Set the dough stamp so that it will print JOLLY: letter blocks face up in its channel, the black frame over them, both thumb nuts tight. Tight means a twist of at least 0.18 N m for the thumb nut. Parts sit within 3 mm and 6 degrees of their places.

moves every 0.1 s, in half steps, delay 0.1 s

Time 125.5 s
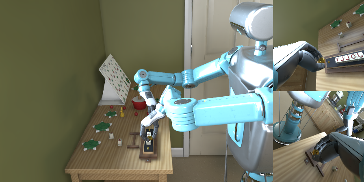C522 R512656538500600500534500406018t515528625i524560625m507562625e568618572 L507655488500600500592500539018t515470624i523437625m507438625e535594426

R483516461500478500500e468492460 L492518503500486500500
R489524472500484500500t501512497i498494498m500494498e480498468 L495526502500490500500
R494528486499492502500t501509498i499496499m500496499 L496528503e510526507
R498528495 L499528502e511534501
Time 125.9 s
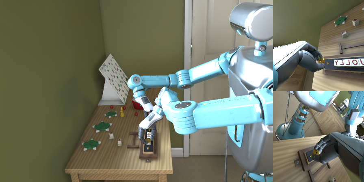C522 R508660529500600500550500413018t515528624i524560625m507562626e560616563 L504660489501600500587500550018t515470624i523437625m507438625e537600430

R500524500m499495498 L500522500e507526499
R502516501 L500514500
L500506500
hold
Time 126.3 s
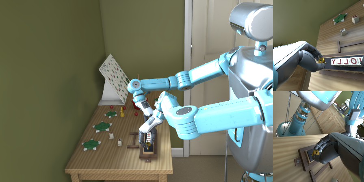C522 R508664528500600500550500413019t515528624i524561625m506562626e560617563 L504664489500600500587500550018t515470624i523437625m507438625e538604430

hold
hold
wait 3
L499500502500498500500
hold
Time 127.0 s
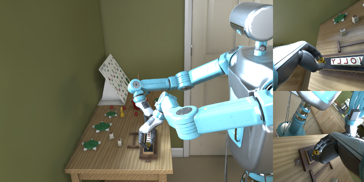C522 R508664528500600500550500413018t515528624i524561625m506562626e560617563 L504664489500600500587500550018t515470624i523437625m507438625e538604430

hold
hold
R497504501 L501502498
R498508504501500498500 L499506497502500501500
R499508502 L499508497
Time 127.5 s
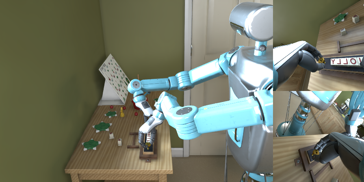C522 R508665529500600500550500413018t515528624i524561625m506562626e560617562 L504664489500600500586500550018t515470624i523437625m507438625e538605430

R500506500 L501508498
R501506498 L500506500
R501506498 L500506500
R500506500
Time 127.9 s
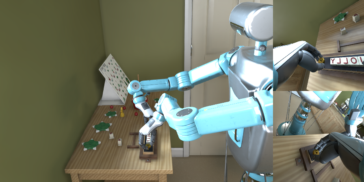C522 R508666529500600500550500413018t515528624i524561625m506562626e560617562 L504666488500600501586500550018t515471624i523437625m507438625e538605430

hold
hold
hold
R500500500 L500502500500502500500
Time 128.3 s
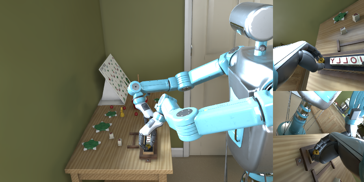C522 R508667529500600500550500413019t515528624i524561625m506562626e560618562 L504666489500600501586500550018t515471624i523437625m507438625e539606430

R500502500500508500500 L500504500500510500500
R498504499500544500500 L500504500500544500500e493508459
R498504499500582500500 L498502499500582500500
R500502500500602500500t501510498i498494498 L498500499500602500500
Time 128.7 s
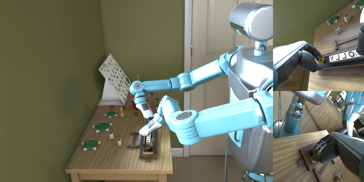C522 R508667529501600501530500404018t515528624i524561625m506562625e563620564 L504667489500600500596500529018t515470624i523436625m507438625e538606426

R500502500499606502500t501512497m500495498 L498500499500606500500
R499502502499608502500t501513497i498493498m500494498 L500500500500606500500e490468420
R499502502500606500500t502514497 L500500500501604498500t500487497i499509497m499504499
R499502502497596501500 L500502500501596498500
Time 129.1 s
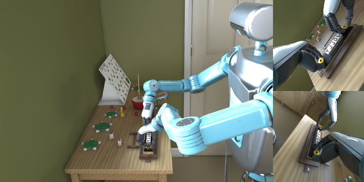C522 R507667528501600501445501417018t514528624i523560625m506562626e583630577 L504667489500600499583500444018t516470624i523436626m506438625e535600405

R497502501499584502500m500493497 L500502500501586498500e493460477
R497502501500576500500 L500502500501576498500
R499502502500568500500 L498502499501566498500
R500502500499562502500 L498500499501560498500
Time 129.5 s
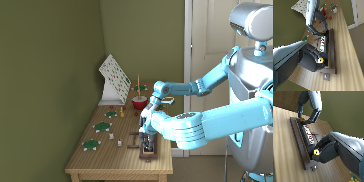C522 R507667529501600499411500455018t515528625i523560626m506561625e588634576 L504667489500600500544500410018t515470624i524436625m506438625e534594402

R500502500500560500500 L498500499500558500500
R500502500500566500500 L497500501500566500500e510552520
R500502500502574501500 L497502501500576500500
R499502502502578501500 L500502500500580500500
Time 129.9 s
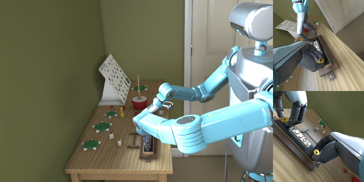C522 R507667529500600499400500502018t515528625i523560626m506561625e590640569 L503667489500600500498500400018t515470625i524436625m506438625e534598405

R499502502501576498500 L500502500500576500500
R500502500501572498500 L500502500500572500500
R500502500502564501500 L502500501499566502500
R500502500502538501500 L502500501499540502500
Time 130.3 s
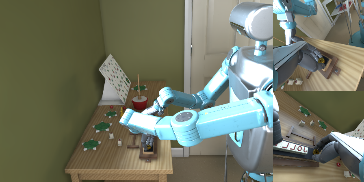C522 R507667529499600499420500559018t515528625i523560626m506561625e585645551 L504667489500600501440501420018t515470625i524436625m506438625e537603426

R500502500500514500500 L500500500498514499500
hold
L500500500499500502500
hold
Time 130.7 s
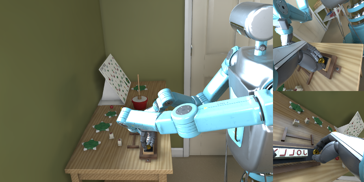C522 R507667529499600499424500565018t515528625i523560626m506561625e585646549 L504667489501600500435501424018t514470625i524436625m506438625e538603431

hold
R500502500500498500500t501510497i499495498m500496498 Lt501491498i499507498m500503499
Rt500504499i500498499m500499499 Lt500497499i500502499m500501499
Rt500499500i500501500m500501500 Lt500501500i500499500m500499500
R500502500500494500500t500499500i500501500m500501500 L498500499500494500500t500501500i500499500m500499500
R500500500500470500500t500498500i500502500m500502500 L498500499500470500500t500501500i500498500m500498500
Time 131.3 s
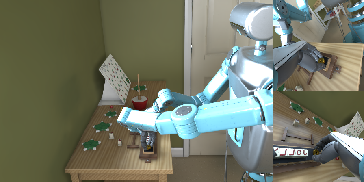C522 R507668529499600499423500564021t514527625i524561625m506563625e585646550 L504667489500600500436500423020t514472625i524435625m506437625e537603429

R500498500500446500500t500498500i500502500m500502500 L499500497500446500500t500502500i500498500m500497500
R503498499500434500500t500495500i500507500m500506500 L502498496500434500500t500505500i500495500m500494500
R502498501500428500500t500497500m500505500 L503498499500428500500t501503500m500494500e493490414
R501496503500424500500t501500500i500504500 L502498501500424500500m501495500
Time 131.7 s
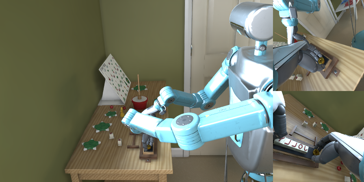C522 R507668529500600500406500535026t514524625i524565625m506566625e588644558 L504667489500600499465499406026t514474625i524432625m506434625e536604414

R500496500498424499500t501502500 L501498498500424500500i500501500
R500496500498428499500 L503498499503430499500
R499498502497434501500 L502498501503434499500m500501500
R499500502497436501500 L502500501501434498500e501492489
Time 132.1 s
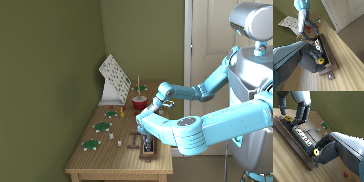C522 R508667529500600500403500474030t515524625i524569625m506569625e590637573 L504667489500600499525499403030t515475625i524431625m507429625e534596402

R497500501500430500500 L502500501501430498500
R498500499500424500500 L500500500502424501500m500501500
R500500500498420499500 L497500501501418503500
R499500502498408499500 L496500503500406500500e504534542
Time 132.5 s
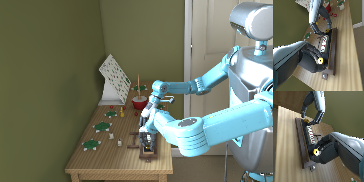C522 R507667529500600500431500428030t515524625i524569625m506569625e585630578 L504667488500600500571500429029t515476625i524431625m507431625e535601402

R499498502500398500500 L497500501500396500500
R498498499500394500500 L499500502499392502500
R499500497500394500500 L500500500499392502500e514526591
R501502498500394500500 L500502500498394499500
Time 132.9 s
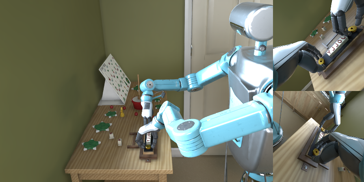C522 R507667529500600500499500400030t515524625i524569625m506569625e569622571 L504667489500600501600500498029t515476625i524431625m507431625e537608418

R501502498500406500500 L500504500498406499500
R501502498501446498500 L504504500498446499500
R500500500503482499500 L504502500497482501500
L503500499
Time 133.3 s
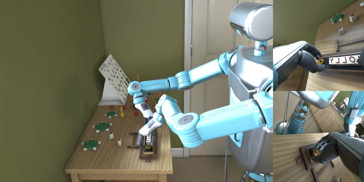C522 R507667529500600499549499413030t515524625i524569625m506569625e560617562 L504667489500600501587500549029t515476625i524431625m507431625e541611429

hold
hold
R501502498t500502500i500499500m500499500 L498500499t500498500i500501500m500501500
R501502498500502500500t500506500i500495500m500495500 L497500501500502500500t500494500i500505500m500505500
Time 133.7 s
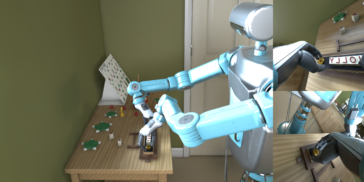C522 R507667529500600500550500414029t515525625i524569625m506569625e560617562 L504667489499600500587500550029t515475625i524431625m507431625e541611430

Ri500495500 Lt500494500i500505500
Rt500505500i500494500m500495500 Lt500494500i500505500m500505500
Rt500500499i500499500m500495500 Lt500500499i500505500m500505500
R500502500500506500500t500502499i500498499m500499500 L499502497500506500500i500505500m499500500
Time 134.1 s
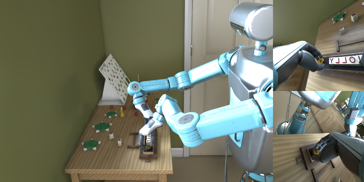C522 R507667529500600500550500413021t515528625i524564626m506564626e560617562 L504667489499600500587500549020t515472625i524437626m507436626e541611430

R500502500500544500500t500508498i499496499m500499499 L498502499500544500500t500493498i499501499m500501499e485490457
R501502503500584500500t501513497i499494498m500497498 L500502500500584500500t501487497i499502498m500503498
R502500501500602500500t502514497i499494498m500496498 L501500498500602500500t501483496i499504498m500505498
R500500500500606500500i499493498m500494498 L501500498501606498500t500484496i499506498m500506498e484470410
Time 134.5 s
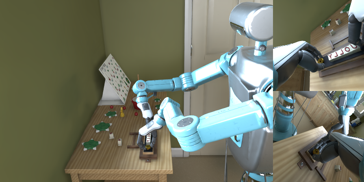C522 R507668529500600500510500401019t514530624i524564625m506564625e567621568 L504667489499600500600500510019t516471624i524437625m506436625e538609421

R500500500500606500500 L501500498501606498500i499507498
R500500500499604502500 L499500497500604500500t499486496m500507497
R500500500499594502500 L499500497500596500500e493462454
R500500500497584501500 L501502498501586498500e489448477
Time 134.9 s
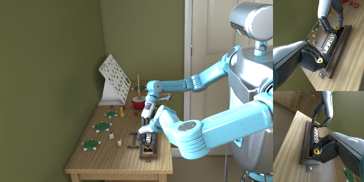C522 R507668529500600501438501422018t514530624i524564625m507563625e583628578 L504667489500600500578500437018t517469624i524437625m507436625e536603404

R500500500497578501500e529532485 L501502498501578498500
R500500500499570502500 L498500499501570498500
R500500500500564500500 L496500498500562500500
R498500499500562500500 L496500500500560500500
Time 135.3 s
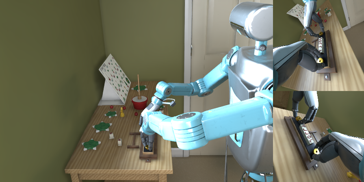C522 R508668529500600499404500472018t515530624i524564625m507563625e590636575 L504667489500600499528499404018t516469624i524437625m507436625e534594403

R499500497500566500500 L497500501500566500500e510550520
R501500498500574500500 L498500499501574498500t498487496
R500502500501576498500t503513496 L498500499501578498500
R500500500501574498500 L499500502500578500500
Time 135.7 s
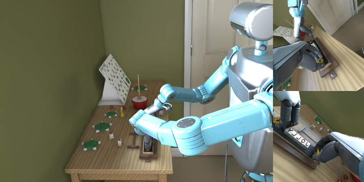C522 R508668529500600499403500525018t515530624i524564625m507563625e589642563 L504667489500600499475499403018t517469624i524437625m507436625e535603411

R498500499502572501500 L499500502500574500500
R498502499502564501500 L499500502501564498500
R500500500501538498500 L502500501501538498500
R500500500501512498500 L502500501500514500500
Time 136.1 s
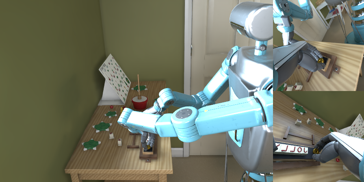C522 R508668529499600499422500562018t515530624i524564625m507563625e585645552 L504667489500600500438500422018t516470624i524437625m507436625e537603426

hold
Lt498491498i499504499m500506498
Rt502509498i499495499m499496498 Lt498494499i500503500m500504499
Rt501503500i500499500m500499500 Lt500498500i500501500m500501500
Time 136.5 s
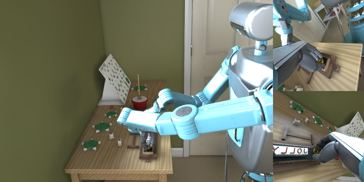C522 R508668529500600500423500564018t515530624i524564626m506563625e585645551 L504667489500600500435500424019t515470625i524437625m507436625e538603429

Rt500499500i500501500m500501500 Lt501500500i500499500m500499500
Rt500499500i500501500m501502500 Lt500501500m500499500
R500500500500492500500t500498500i500502500m500502500 L500500500500492500500t500501499i500498499m500498499
R500500500500466500500t500498500i500503500m500503500 L499500502500466500500t500502499i500497499m500498499
R500498500500442500500t500496500i500504500m500503500e518490560 L500500500500440500500t500503500i500497500m500497500e486502406
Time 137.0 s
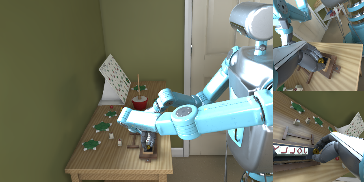C522 R507668529500600500422500562022t515528625i525566626m507565625e585645551 L504667489500600500437500422022t516472625i524435625m507434625e537603428

R500496500500430500500t500497500 L501498498500428500500t500502500
R500498500500424500500i500501500 L501498498500424500500
R500500500498422499500m500501500 L500498500500422500500e494468435
R500498500498426499500i499500500 L502498501503426499500
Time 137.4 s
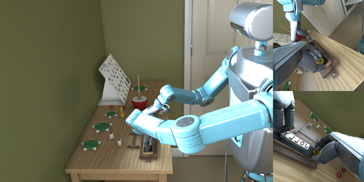C522 R507667529500600500401500510029t515525625i525569626m507568625e589640568 L504667489500600499490499401027t516474624i524432625m507431625e535600406

R499498502497432501500 L502498501503432499500t500501500
R499500502497436501500 L502500501501436498500i500499500e499480484
R500500500498436499500 L502500501501436498500
R500500500500430500500 L500500500500430500500
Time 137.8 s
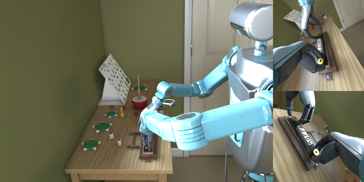C522 R507667529500600500408500460029t515525625i524569626m507569625e589633577 L504667489501600499539499408028t516475624i524432625m507431625e534595402

R499500502500426500500 L498500499500426500500t499500500
R499500502498420499500 L499498502502420501500
R500500500498408499500 L497498501501406503500
R501500498500398500500 L497500501499396502500e505536563
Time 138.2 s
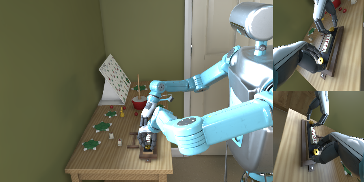C522 R507667529500600500445500416029t515525625i524569626m507569625e581626578 L504667489501600500583499444029t515475624i524432625m507431625e535602405

R500500500500394500500 L499500502500394500500
R498500499500394500500 L499502502500394500500e514526591
R499502497500394500500 L500504500497392501500
R501502498501410498500 L502504501497408501500
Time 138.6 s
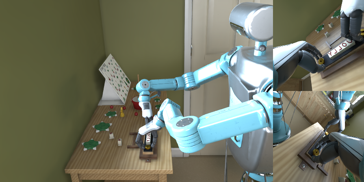C522 R507667529500600500511500401029t515525625i524569626m507568625e569621571 L504667489500600501600499510029t515475624i524431625m507431625e537607418

R503504499501450498500 L504504500498450499500
hold
hold
hold
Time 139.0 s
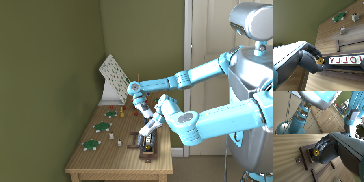C522 R507667529501600499550499414029t515525625i524569626m507569625e560616562 L504667489500600501587500550029t515475624i524431625m507431625e540610430

R500502500502500501500
Rt501503500i500497500m500498500 Lt500498500i499501500m500501500
Rt501506500i500494500m500495500 Lt500495500i499504500m500505500
Ri500494500m500495500
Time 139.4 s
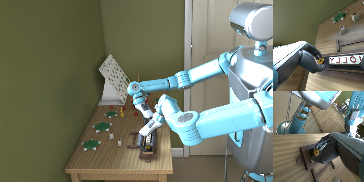C522 R507667529500600500550500414028t515525625i524569626m507568625e560616562 L504667489500600500587500550028t515475624i524432625m507431625e540610430

R499500502500502500500t500503500i500494500m500495500 Lt500496500i500504500m500505500
Rt500500499m500499500 Lt500501500i500504500m500505500
R500502500t500506499i500497499m500497499 Lt500499500i500501500m500501500
R500502500500502500500t501511497i499495498m499495498 L499500502500504500500t501493498i500502499m500502499
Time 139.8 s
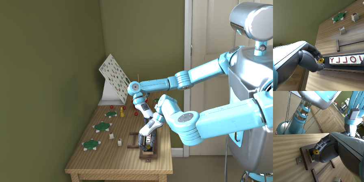C522 R507667529500600500550500413021t515528625i524563626m507565626e560616563 L504667489500600500587500550021t515472625i524435626m507436626e540610430

R500502500500534500500t501515496i499494497m499494497 L499500502500536500500t501487497i499504499m499503498
R500502500500576500500 L498500499500576500500t501486496i499505498m499505497e477480429
R500500500500600500500t502514496i499493498m500494498 L498500499500600500500i499506498m500506497
R500500500500606500500 L498500499500606500500m500506498
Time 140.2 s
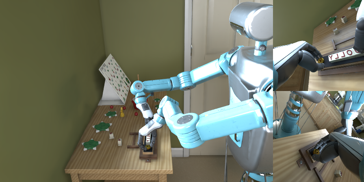C522 R507668529500600500524500403018t514530624i524562625m506563625e566620568 L504667489500600500597500524019t515470624i523436625m506437625e538608423

R500500500500608500500 L501500498500606500500e490468415
R500500500499606502500 L501500498501606498500
R500500500497596501500 L500500500501598498500
R500500500497586501500 L500502500503588499500e491454473
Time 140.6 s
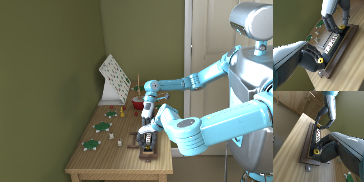C522 R507668529500600501440501420018t514530624i524563625m506564625e585627580 L504668489500600499580499440018t516469624i524436625m506437625e535600403

R500500500499578502500e531532491 L500502500501580498500
R500500500500570500500 L498500499501568498500
R500500500500564500500 L498500499500560500500
R500500500500560500500 L498500499500558500500
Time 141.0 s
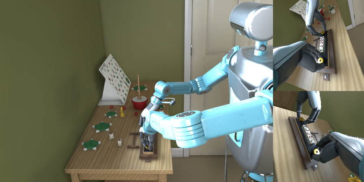C522 R508668529500600500407500464018t514530624i524562625m506564625e590634576 L504668489501600500536499407018t516469624i524436625m506437625e533593403

R500500500500564500500 L498500499500564500500e510554512
R500500500500572500500 L498500499500572500500e515568529
R500500500500576500500 L501500498500578500500
R500500500502574501500 L500500500500578500500
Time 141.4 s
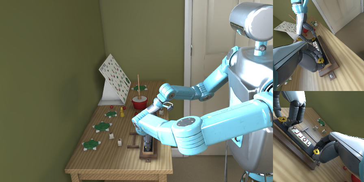C522 R508668529500600499401500514018t515530624i524563625m506563625e589641566 L504667489500600499487500401018t516469624i524435625m506437625e536604410

R500500500503572499500 L500502500500574500500t499489497
R500500500501570498500 L500502500500570500500
R500500500500546500500t503514497i498492498 L500500500499548502500
R500500500502518501500 L501500498499520502500
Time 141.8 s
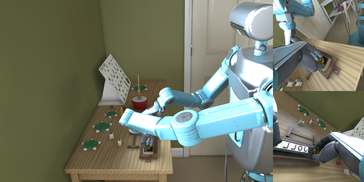C522 R508668529500600499418501558018t515530624i524562625m506563625e585644555 L504668489501600500442501418018t515469624i524436625m506437625e537604425

L501500498
hold
Rt503512497i499493498m500495498 Lt500490497i499505499m500505498
Rt501505499i499497499m500498499 Lt500496499i500502499m500502499
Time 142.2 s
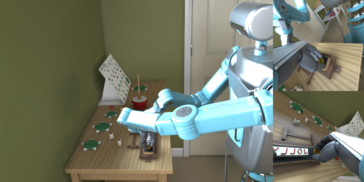C522 R508668529500600500423500564018t515530625i524562626m506563625e584644552 L504668489500600500435500424018t514470624i524436625m506437625e538603429

R500500500500498500500t500499500i500501500m500501500 L498500499500498500500t500501500i500499500m500499500
Rt500499500i500501500m500501500 Lt500501500i500499500m500499500
R500502500500498500500t500498500i500502500m500502500 L500500500500498500500t500502500i500498500m500499500
R500500500500476500500t500498500i500502500m500502500 L498500499500476500500t500502500i500498500m500498500
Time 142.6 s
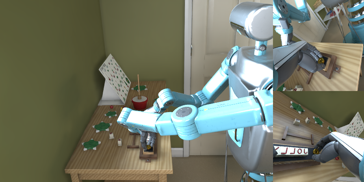C522 R508668529500600500423500563022t515528625i524564626m506565625e584644553 L504667489500600500436500423021t515471624i524434625m506435625e538603429

R500498500500448500500t500496500i500505500m500504500 L498498499500446500500t500503500i500498500m500498500e486506411
R500496500500432500500m500504500 L501498498500430500500t500502500m500497500
R499498502498424499500m500502500e521474572 L500498500500426500500
R499498502498422499500 L500498500500422500500
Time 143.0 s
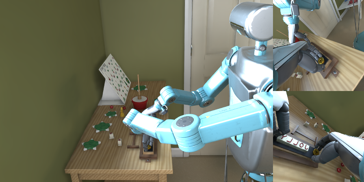C522 R508668529500600500402500522030t515524625i524569626m506569625e588641565 L504667489500600499478499403026t514474624i524432625m506433625e535604410

R500496500497424501500t500500499 L502496501502422501500i500501500
R500498500497428501500 L502498501503428499500
R500498500500430500500 L502500501503432499500
R498500499500432500500 L502500501501432498500i500499500
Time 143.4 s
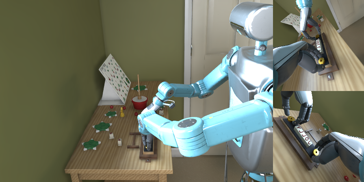C522 R508667529500600500405500468030t515524624i524569626m506569625e589634576 L504667489500600499532499405026t514474624i524433625m506432625e535598401

R498500499498428499500 L500498500501428498500t501501500
R499500502498424499500 L500500500500424500500
R499500502498418499500 L499500502501416503500
R499500502498408499500 L496498503501406503500
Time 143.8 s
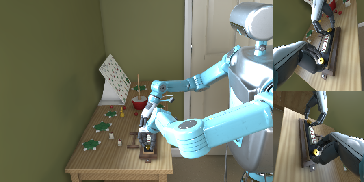C522 R508667529501600500438501422030t515524624i524569626m506569625e584627580 L504667489500600500578500437028t515475624i524432625m506432625e536602403

R498500499498398499500 L497500501500396500500
R498498499500394500500 L500502500500392500500e509530582
R498500499500394500500 L500502500500392500500
R501504498500392500500 L500502500497394501500
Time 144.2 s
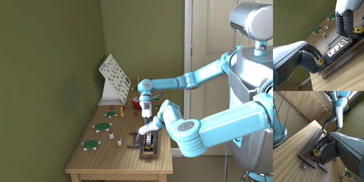C522 R507667529500600500510500401029t515524624i524569626m506568625e568620571 L504667489500600502599500510028t515475624i524432625m506432625e538610418

R501504498500408500500 L501504498498410499500e521514590
R503504499501450498500 L503504499498450499500
Rm500502500
hold
